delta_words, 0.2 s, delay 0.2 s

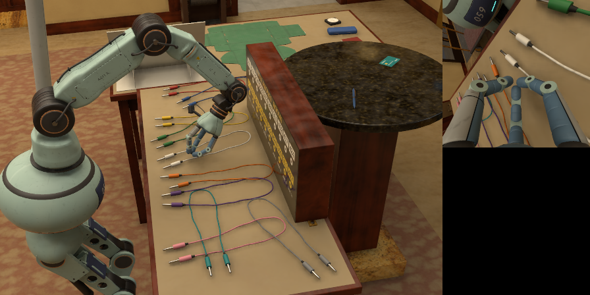R -141 1042 1433, -57 75 -33, 65 66 37, 7, tips 0 -15 145, 9 4 144, -9 5 144. Base. Camera 1085, -2 58 81, 100 4 0

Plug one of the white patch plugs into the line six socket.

R left 4 near 1 open 9t500499502i505504503m495504503
